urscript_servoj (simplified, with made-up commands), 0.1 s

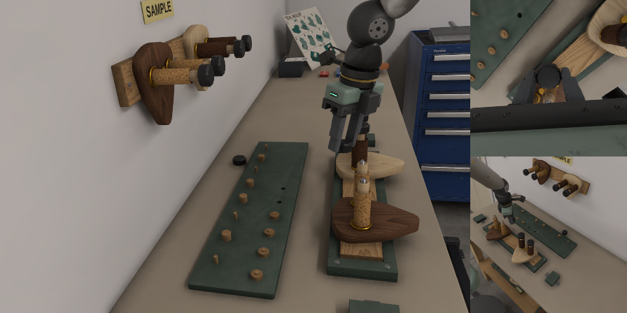R joints 25 10 33 130 -14 32 58, 437 30 163, 18 -2 -98, -63 -77 -10, 37. Torso joints 586. Base. Camera 430 763 482, 27 -87 -42, -96 -26 -9
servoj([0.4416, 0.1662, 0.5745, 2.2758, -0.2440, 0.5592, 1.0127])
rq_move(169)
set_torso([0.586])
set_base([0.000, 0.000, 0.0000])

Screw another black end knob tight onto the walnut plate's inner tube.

servoj([0.4644, 0.1263, 0.6667, 2.2808, -0.2094, 0.6115, 0.6425])
rq_move(193)
